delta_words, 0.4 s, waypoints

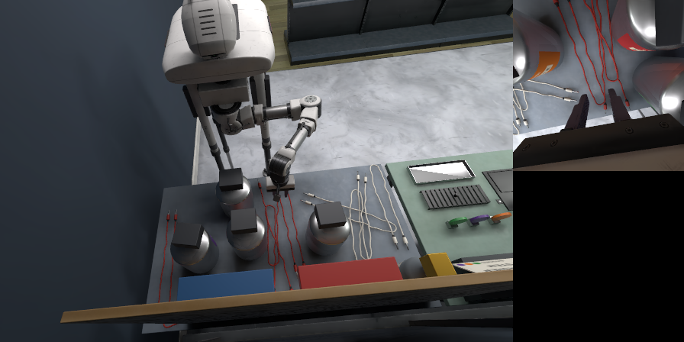R 20 935 470, 0 100 -1, -100 0 -4, 36. Base. Camera 1910, -8 84 54, 100 9 0

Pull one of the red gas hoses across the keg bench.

R left 10 down 38 away 16 tipnear 3 cw 26 tipleft 1 close 3 B500500500
